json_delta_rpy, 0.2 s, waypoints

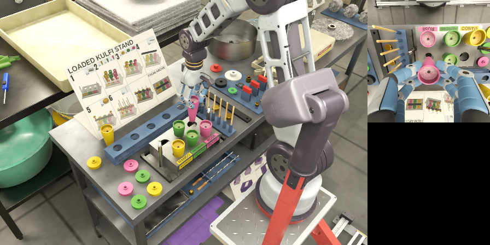R 679 -71 186, -1 1 -100, 0 100 1, 25, tips 19 -20 146, 18 21 146, -18 20 146, -18 -21 146. Camera 36 609 992, 51 -50 -70, -70 -72 0

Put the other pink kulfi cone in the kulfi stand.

{"arm": {"position": {"x": 0.0, "y": -0.1, "z": -4.0}, "rotation": {"roll": -0.2, "pitch": -0.1, "yaw": 0.0}, "grip": 0.08, "thumb": {"thumb_x": -0.7, "thumb_y": 10.6, "thumb_z": -3.7}, "index": {"index_x": 0.0, "index_y": -16.9, "index_z": -5.9}, "middle": {"middle_x": 0.0, "middle_y": -14.8, "middle_z": -5.0}, "ring": {"ring_x": 0.0, "ring_y": 16.5, "ring_z": -5.8}}}
